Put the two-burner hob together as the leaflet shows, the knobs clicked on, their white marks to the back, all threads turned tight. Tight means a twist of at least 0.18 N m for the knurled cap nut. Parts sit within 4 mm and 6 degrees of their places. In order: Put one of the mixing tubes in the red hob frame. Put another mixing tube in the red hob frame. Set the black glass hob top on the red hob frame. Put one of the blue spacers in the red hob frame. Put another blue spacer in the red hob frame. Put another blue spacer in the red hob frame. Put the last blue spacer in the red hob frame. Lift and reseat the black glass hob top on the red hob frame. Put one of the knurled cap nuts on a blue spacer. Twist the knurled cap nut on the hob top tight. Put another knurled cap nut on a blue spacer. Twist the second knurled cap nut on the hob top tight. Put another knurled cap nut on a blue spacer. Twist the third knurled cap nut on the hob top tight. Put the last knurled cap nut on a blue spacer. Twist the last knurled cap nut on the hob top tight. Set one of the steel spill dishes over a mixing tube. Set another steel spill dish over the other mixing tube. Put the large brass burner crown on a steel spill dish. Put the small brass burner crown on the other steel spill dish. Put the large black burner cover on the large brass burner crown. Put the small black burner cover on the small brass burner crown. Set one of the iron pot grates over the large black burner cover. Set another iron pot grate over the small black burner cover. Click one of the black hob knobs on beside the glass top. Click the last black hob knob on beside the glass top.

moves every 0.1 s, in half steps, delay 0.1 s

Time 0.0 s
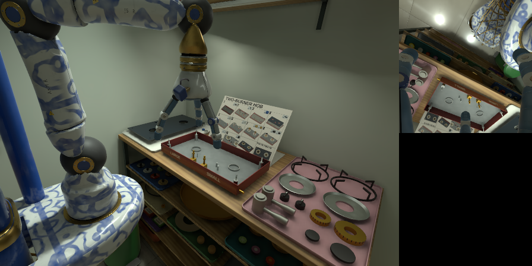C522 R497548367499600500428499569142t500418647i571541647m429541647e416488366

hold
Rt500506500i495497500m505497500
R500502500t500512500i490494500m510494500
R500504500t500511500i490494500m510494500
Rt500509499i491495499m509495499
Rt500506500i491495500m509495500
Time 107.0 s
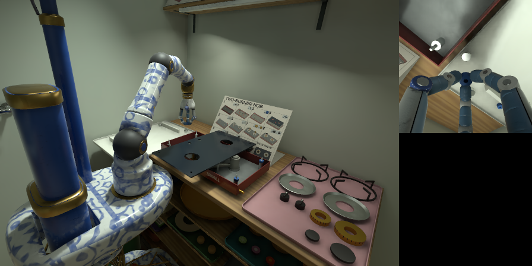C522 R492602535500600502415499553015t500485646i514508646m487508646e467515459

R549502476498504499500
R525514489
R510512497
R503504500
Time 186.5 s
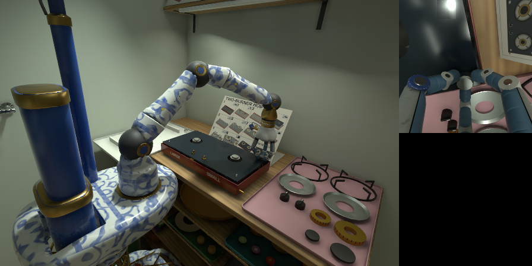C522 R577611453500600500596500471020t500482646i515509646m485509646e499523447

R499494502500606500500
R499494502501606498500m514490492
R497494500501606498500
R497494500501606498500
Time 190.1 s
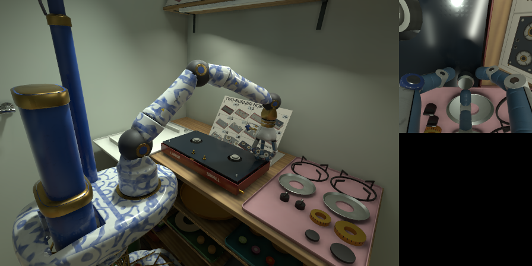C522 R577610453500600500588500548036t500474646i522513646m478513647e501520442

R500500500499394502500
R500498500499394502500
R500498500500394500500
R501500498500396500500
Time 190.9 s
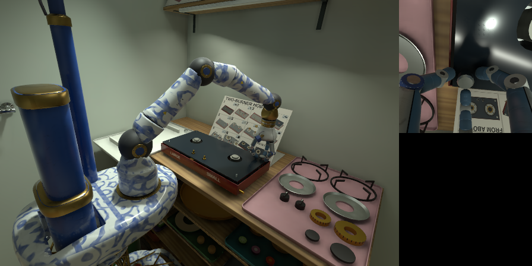C522 R577610453499600500446500584036t500474646i522513646m478513647e504518432

R500500500500394500500
R500498500499394502500t500504500i495498500m505497500
R500500500499394502500t500510500i490495500m510494500
R500500500500420500500t500511501i490494500m510494500
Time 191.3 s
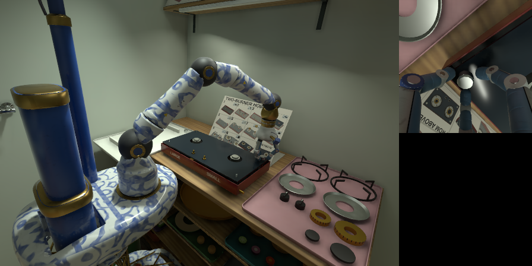C522 R577610453499600500400499507027t500478646i519511647m481511647e506517426

R498500499500462500500i493496500m504497500
Rt500502498i495496497m505497497
Rt500507495i490493493m512494493
Rt500512492i485490489m518492489
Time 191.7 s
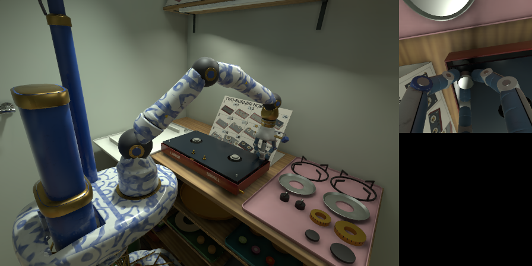C522 R577610452499600500401499489021t500481647i515510647m484508647e506517425

Rt500512494i486491491m517493491
Rt500507497i491494495m511496495
R500496500501526498500t500507497
R500498500501568498500
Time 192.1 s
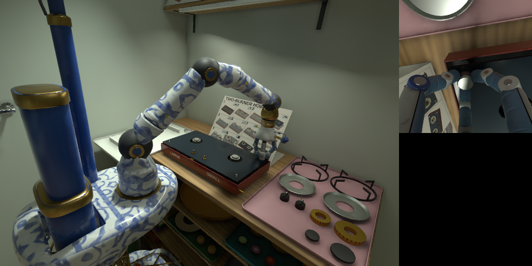C522 R577610452499600500400499493020t500481646i516509646m485508646e506517425

R500498500501596498500t500508496i489494494m511494494
R500498500500606500500t500509496i486494493m512492493e489502529
R500498500500606500500t500510495i484494492m513491492
R500496500501608498500t500511495m514490492
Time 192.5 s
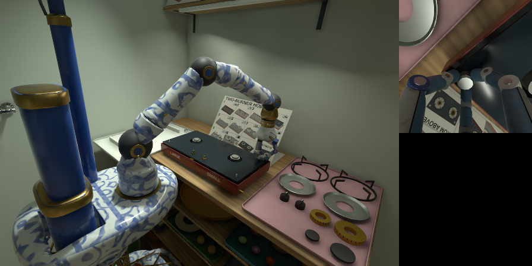C522 R577611452500600500427500569020t500482646i516507646m486509646e504518431

R500496500501608498500i484494492
R500496500501606498500
R500496500501606498500
R500496500500606500500
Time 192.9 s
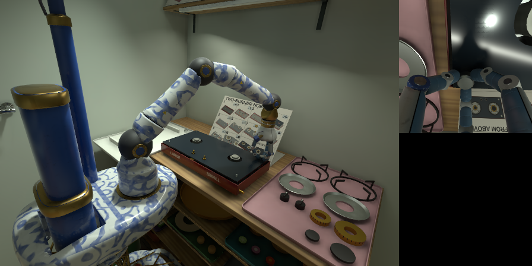C522 R577611452500600500491500600019t500482646i516508646m485509646e503518435

R500496500500606500500
R500496500501606498500e490506527
R499496502501606498500i484495492
R499496502501606498500
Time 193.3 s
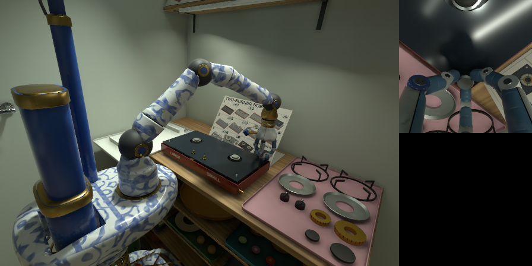C522 R577611453500600500567500574019t500482646i516508646m485509646e501520441

R498496499501606498500
R498496499501608498500
R500496500501608498500m514489491
R500496500501606498500e493514527
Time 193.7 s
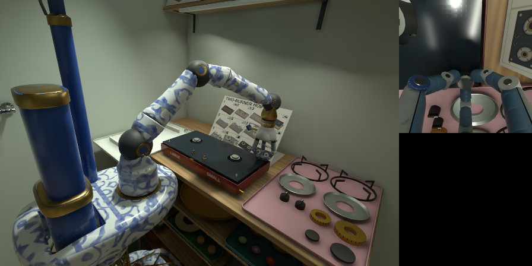C522 R577611453500600500600500501019t500482646i515508646m485509647e500522446

R498494499500606500500
R498494499500606500500
R498496499501606498500
R497496500501606498500
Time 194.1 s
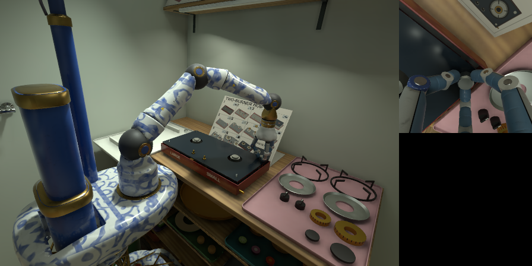C522 R578611453500600500561500421019t500482646i515509646m484509647e499525451

R497494500501606498500e493518527
R497494500501606498500
R497494500500606500500
R497494500500606500500
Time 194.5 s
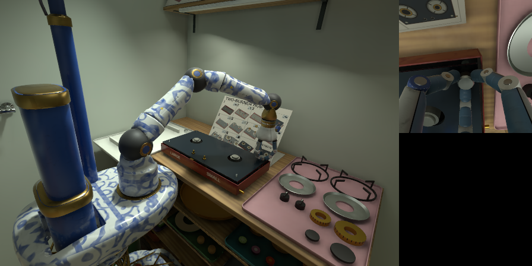C522 R578611452500600500493500400019t500482646i515509646m485509647e498529456

R497494500501606498500
R497494500501606498500
R499494502500582500500t500505498i491497497m508494496
R499494502500538500500t500501500i499500500m500500501
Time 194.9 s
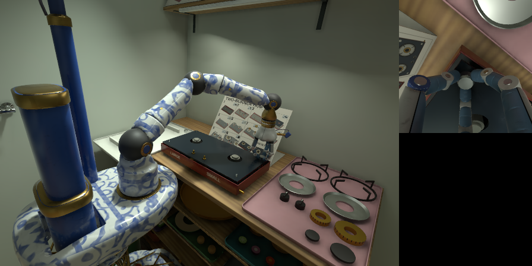C522 R578611452500600500424500435019t500482646i516509646m485509647e497533460

Rt500499500i501501500m499500500
Rt500499499i501501499m498500499
Rt500498499i501501499m498501499
Rt500497500i501501499m498501500
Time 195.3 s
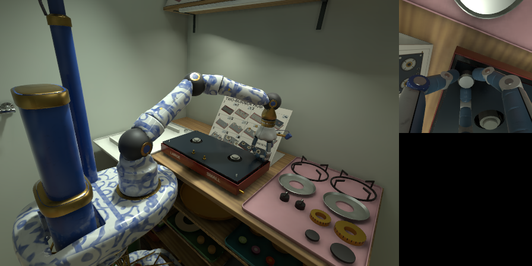C522 R577610453500600500418500442024t500480646i519510647m483510647e497533460

Rt500494500i503503499m495503500
Rt500496501i504503500
Rt500497501i503502500
hold
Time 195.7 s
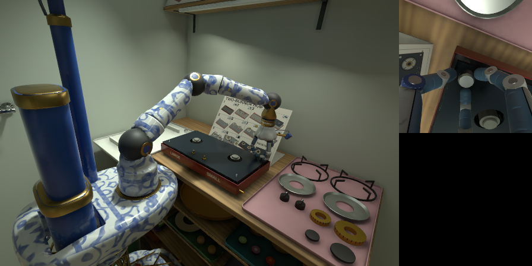C522 R577610453500600500418500442034t500475646i522513646m479512647e497533460

R500500500500476500500e502502501
R500500500499432502500
R500500500499402502500
R501500498500394500500
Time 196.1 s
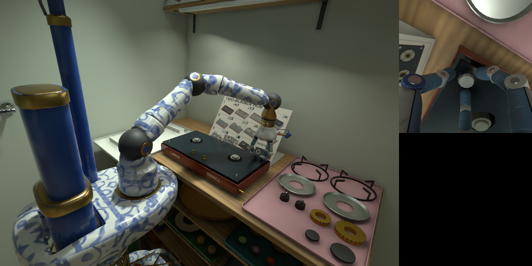C522 R578610453499600500452500412035t500475647i523513646m478513647e497531458

R500500500500394500500
R498500499499394502500e502484484
R500498500500394500500
R500500500500394500500
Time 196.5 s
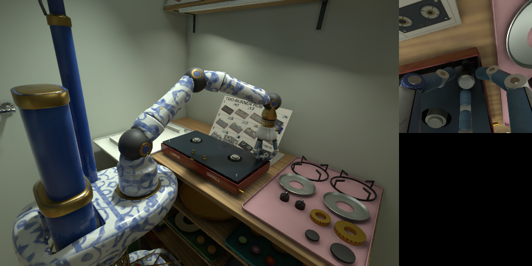C522 R577610453500600500522500402035t500475647i523513646m478513647e498527454

R500498500500394500500
R500498500499394502500
R500500500499394502500
R500500500499394502500e504490481
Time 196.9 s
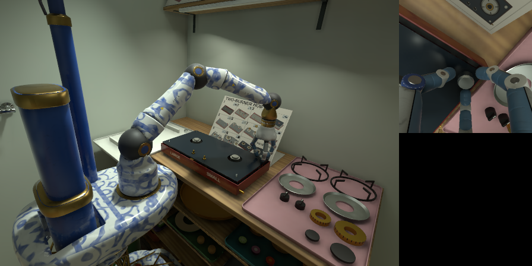C522 R577610453500600500586500449035t500475647i523513646m478513647e499523448

R501500498500394500500
R500500500500394500500
R500498500499394502500
R500498500499394502500
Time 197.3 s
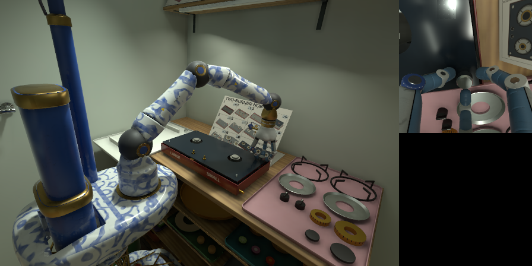C522 R577610453500600500596500529035t500475647i523513646m478513647e501521443

R500500500499394502500e504492481
R500500497499394502500
R500500500499394502500
R500500500500394500500
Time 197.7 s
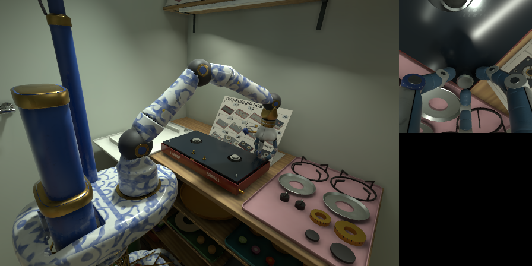C522 R577610453499600500544501590035t500475647i523513646m478513647e502519438

R500498500500394500500
R500498500499394502500
R500500500499394502500
R500500500500394500500e505498484
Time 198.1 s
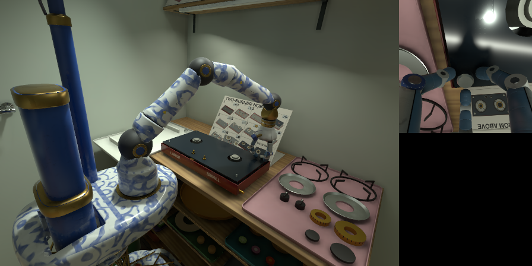C522 R577610453499600500464500593035t500475647i523513646m478513647e504518432

R501500498500394500500
R500500500499394502500
R500500500499394502500t500506500i496498500m505497500
R500500500500394500500t500511500i491495500m510494500
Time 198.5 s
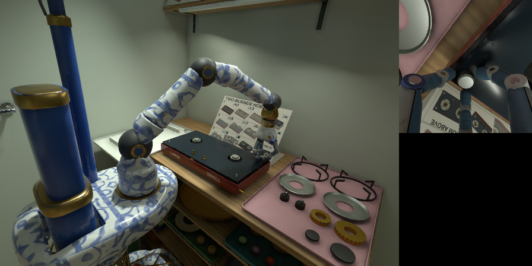C522 R578610453499600500407499537035t500475647i523513646m478513647e506518428

R500500500500418500500t500512500i490494500m510494500
R498500499500462500500t500506500i491494500m505497500
Rt500503498i497498498m504498498
R500500500t500508495i492494494m511495494
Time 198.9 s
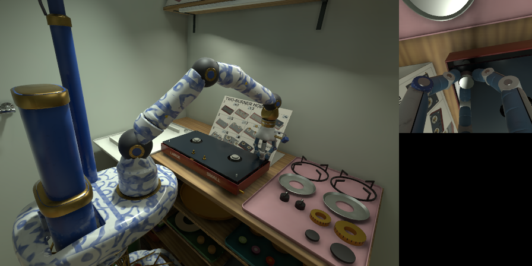C522 R577610453500600500401500490021t500482648i516510648m483508648e506517425

Rt500513492i486491490m517493490
Rt500514493i485490491m518492490
Ri485490491
R498498499500524500500t500512494m517493491
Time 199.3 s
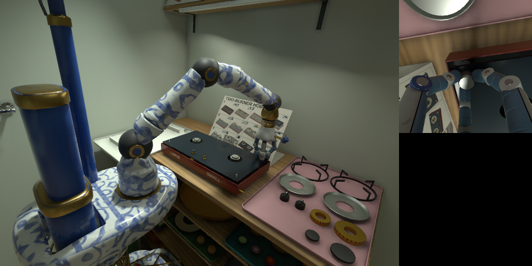C522 R578611453500600500400500490019t500484646i516510646m485508646e506518425

R498496499500568500500
R498496499500598500500m516493491
R498496499501606498500
R498496499501608498500e489500529
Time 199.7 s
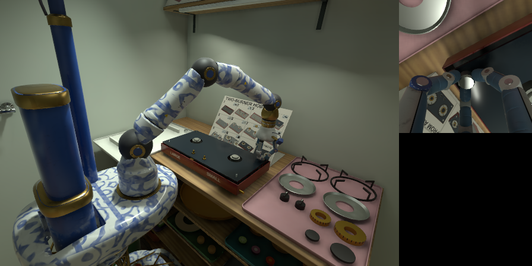C522 R578611453500600500410499544019t500483646i517509646m486508646e505517429

R498496499500606500500
R497496500500606500500
R497496500501608498500
R499496502501608498500
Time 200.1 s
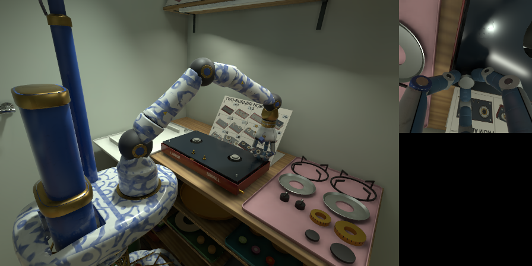C522 R578611452500600500471500596019t500483646i517509646m486508646e503518434

R499496502500606500500
R498496503500606500500
R498496503501606498500
R498496503501606498500e490506527
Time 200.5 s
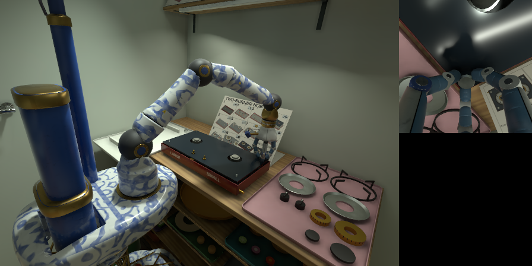C522 R578611452499600499551501586019t500483646i517508646m486508646e502519439

R499496504501606498500
R500496503501606498500
R500494503501606498500
R500494503501606498500
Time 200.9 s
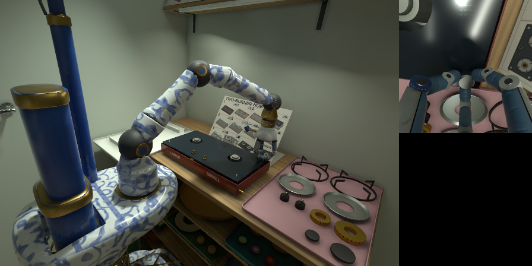C522 R577611452499600499599501511019t500483646i517509646m485508646e500522445

R500494503501606498500e490514527
R502494504501606498500
R502494504500606497500
R503494502500608497500
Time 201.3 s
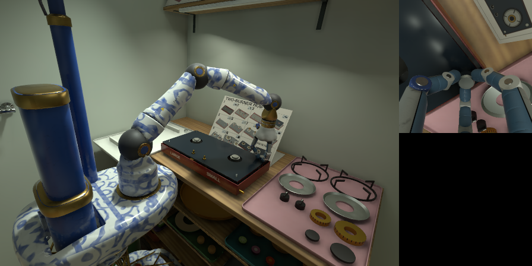C522 R577611452499600500582501443019t500483646i516509646m485508646e499525450

R502494501502606497500
R502494501502606497500
R502494501500608497500e496520526
R502494501498606499500
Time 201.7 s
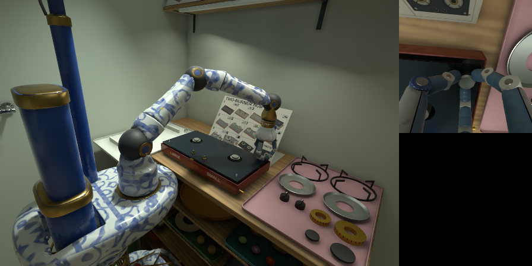C522 R577611453499600500504500400019t500484646i517509646m485508646e498528455

R503494500501606498500
R501494498501608498500
R501494498500608500500i483491491m516491491
R501492498498582499500t500506497i491496496m508495496e497518518
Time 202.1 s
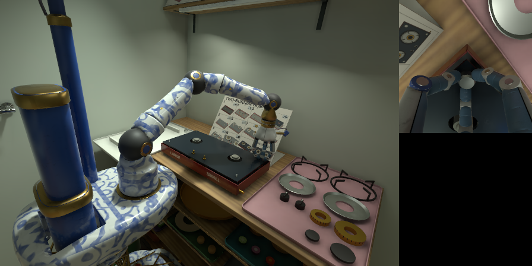C522 R578611453499600500429500429019t500484646i517509646m486509646e497533459

R500494497498538499500t500501500i499500500m500500501e496510512
R498494496t500499500i501500500m499501500
R498494496500500500500t500499500i501501500m499501500
Rt500499499i501501499m499501499
